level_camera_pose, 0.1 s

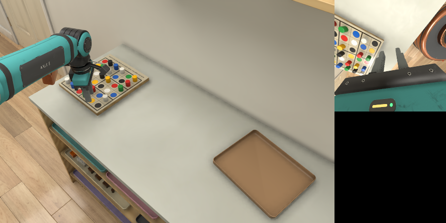R -284 736 775, 0 100 0, 0 0 -100, 30. Camera 886, 0 73 69, 100 0 0
R429684444500600500500500400030

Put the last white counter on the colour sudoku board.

R428684441500600500500500400030
